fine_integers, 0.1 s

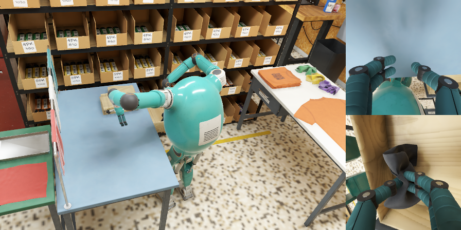R 312 -46 755, -32 8 -95, 91 -25 -33, 0, tips 0 -9 144, 12 8 145, -12 10 146. L 162 415 961, -11 -23 -97, 91 -41 0, 27, tips 0 23 146, 12 -21 147, -12 -21 147. Base. Camera -1126 1068 2279, 59 -48 -65, -56 -82 10
31226,-4645,75534,-22788,-17429,3036,32,0,-857,14390,1152,815,14533,-1152,955,14590,16239,41479,96127,25009,16272,-3298,2699,0,2265,14571,1152,-2146,14653,-1152,-2143,14670,0,0,0

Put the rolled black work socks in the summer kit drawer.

30424,-4364,74850,-22444,-17189,3311,0,0,1300,13072,1151,-854,13758,-1151,-901,13689,16262,41469,96126,25033,16245,-3273,2695,0,2260,14567,1151,-2135,14643,-1152,-2111,14661,7,-4,-2
